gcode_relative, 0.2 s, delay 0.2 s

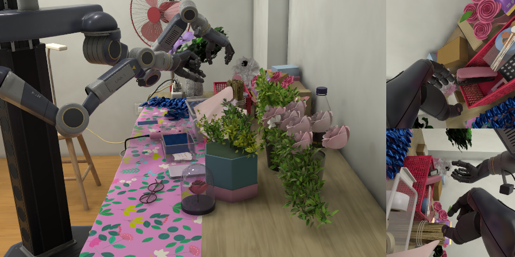R 295 463 203, 59 59 -55, -55 79 27, 9, tips 15 30 124, 15 65 125, 7 43 74, -10 40 66, -22 39 59. L 183 670 215, -26 22 -94, -65 -76 0, 48, tips 15 -15 124, 21 -78 125, 5 -79 125, -13 -79 122, -28 -82 109. Camera 1382 -586 547, -69 64 -33, 69 73 -4

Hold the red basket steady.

M2
